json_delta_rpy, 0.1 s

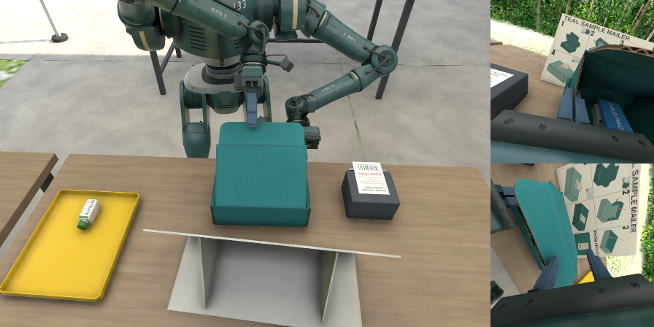R 421 64 232, 70 -10 -71, 70 -11 71, 52. L 469 191 109, 98 -11 -14, -10 -99 5, 2. Base. Camera 1037 6 731, -69 4 -72, 9 100 -3

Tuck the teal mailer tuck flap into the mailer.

{"right": {"position": {"x": -0.7, "y": -0.5, "z": -4.4}, "grip": 0.48}, "left": {"grip": 0.00}}
